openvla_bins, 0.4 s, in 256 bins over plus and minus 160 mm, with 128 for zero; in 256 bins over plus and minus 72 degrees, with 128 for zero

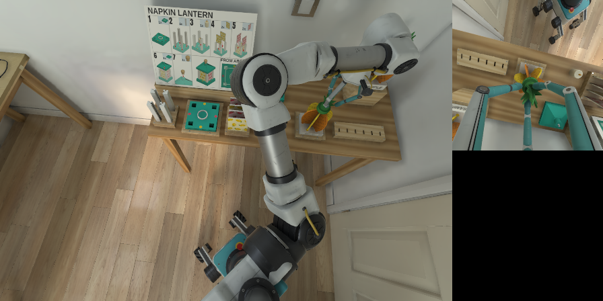R 394 -181 803, 0 36 93, -92 -36 13, 27, tips 0 -20 199, 17 10 199, -17 10 200. Base. Camera 892, 0 -36 -93

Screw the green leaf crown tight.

126 130 127 128 142 165 40 128 128 128 128 129 128 128 128 128 128 128 128
